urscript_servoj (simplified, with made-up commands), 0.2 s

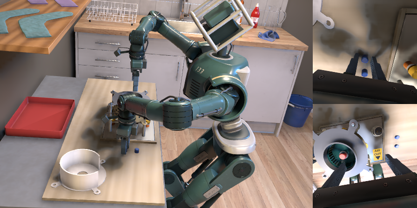R joints 119 23 -99 105 -63 87 -105, 382 -44 203, 0 -1 -100, 6 -100 1, 105. L joints 107 51 -118 116 -87 72 -130, 403 218 29, -1 0 -100, -21 -98 0, 32. Torso joints 304. Base. Camera 389 1326 800, -7 -89 -45, -99 3 9
right: servoj([2.0820, 0.4039, -1.7245, 1.8301, -1.1006, 1.5188, -1.8313])
right: rq_move(11)
left: servoj([1.8608, 0.8930, -2.0661, 2.0226, -1.5142, 1.2612, -2.2775])
left: rq_move(181)
set_torso([0.304])
set_base([0.000, 0.000, 0.0000])

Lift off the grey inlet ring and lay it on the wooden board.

right: servoj([2.0674, 0.2585, -1.7195, 1.7063, -1.0920, 1.4986, -1.7689])
right: rq_move(1)
